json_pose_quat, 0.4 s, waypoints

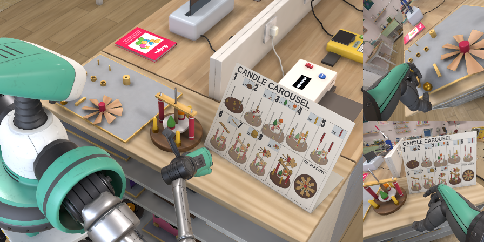R 423 -106 124, 18 65 -74, 97 -26 1, 51, tips 15 1 124, 15 92 126, 6 44 74, -10 40 66, -21 39 60. L 320 483 35, 0 0 -100, -95 -32 0, 28, tips 16 -17 107, 16 -76 108, 6 -44 75, -10 -40 66, -22 -39 59. Base. Camera -289 -935 1277, 47 57 -68, 77 -64 -1
{"right": {"position": [0.423, -0.106, 0.124], "rotation": [0.215, -0.740, -0.569, -0.288], "gripper": 0.051, "thumb": [0.015, 0.001, 0.124], "index": [0.015, 0.092, 0.126], "middle": [0.006, 0.044, 0.074], "ring": [-0.010, 0.040, 0.066], "little": [-0.021, 0.039, 0.060]}, "left": {"position": [0.320, 0.483, 0.035], "rotation": [0.000, -0.813, 0.582, -0.002], "gripper": 0.028, "thumb": [0.016, -0.017, 0.107], "index": [0.016, -0.076, 0.108], "middle": [0.006, -0.044, 0.075], "ring": [-0.010, -0.040, 0.066], "little": [-0.022, -0.039, 0.059]}, "base": [0.000, 0.000, 0.000]}

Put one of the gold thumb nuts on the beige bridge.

{"right": {"middle": [0.006, 0.044, 0.075], "ring": [-0.010, 0.039, 0.066]}, "left": {"position": [0.320, 0.483, 0.011], "rotation": [0.001, -0.815, 0.580, 0.000], "gripper": 0.018, "thumb": [0.017, -0.023, 0.107], "index": [0.018, -0.067, 0.108], "middle": [0.006, -0.044, 0.074], "ring": [-0.010, -0.040, 0.065], "little": [-0.021, -0.039, 0.059]}}
